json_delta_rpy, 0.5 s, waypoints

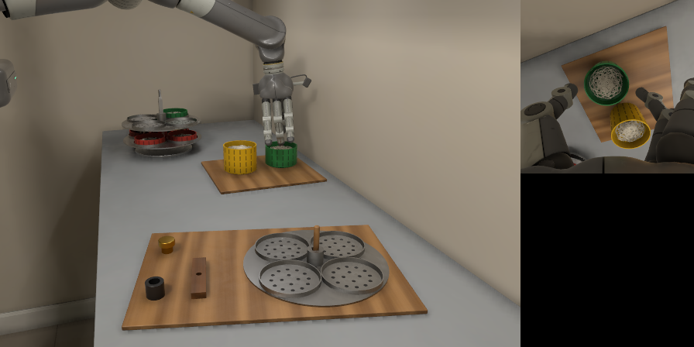R 843 50 106, 11 -6 -99, -46 -89 0, 104, tips 0 -65 176, 30 125 157, 0 62 178, -30 122 159. Base. Camera 277 -1125 434, 37 87 -33, 92 -39 -1

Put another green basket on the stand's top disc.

{"arm": {"position": {"x": -0.4, "y": 0.7, "z": -31.0}, "rotation": {"roll": 0.2, "pitch": 0.4, "yaw": 0.1}, "grip": 0.69, "thumb": {"thumb_x": 0.0, "thumb_y": -0.4, "thumb_z": -0.1}, "index": {"index_x": 0.0, "index_y": 0.3, "index_z": 0.5}, "middle": {"middle_x": 0.0, "middle_y": 0.4, "middle_z": 0.0}, "ring": {"ring_x": 0.0, "ring_y": 3.6, "ring_z": -3.6}}}
